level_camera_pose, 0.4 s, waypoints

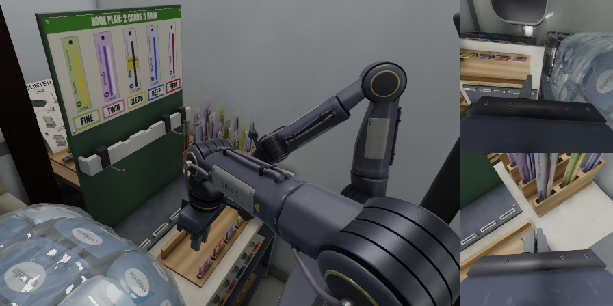R 90 598 804, -32 81 49, 85 3 52, 4. L -29 499 420, -8 100 4, -50 0 -87, 17. Base. Camera 721, 4 54 84, 100 -8 0
R523650451468581549585503552004 L493625355492600504450500413017 B500500500

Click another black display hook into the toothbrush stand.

R510633445458577548590544508000
